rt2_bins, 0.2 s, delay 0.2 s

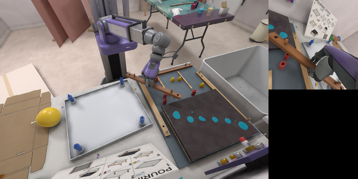R 685 90 116, 1 1 -100, 64 -77 0, 19, tips 15 30 121, 23 64 123, 7 63 122, -8 29 72, -16 30 63. Base. Camera 1109 -143 639, -62 19 -76, 33 94 -3

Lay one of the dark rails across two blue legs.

0 128 104 133 129 129 99 243 128 128 128 128 128 128 128 128 128 128 128 128 128 128 128 128 128 128
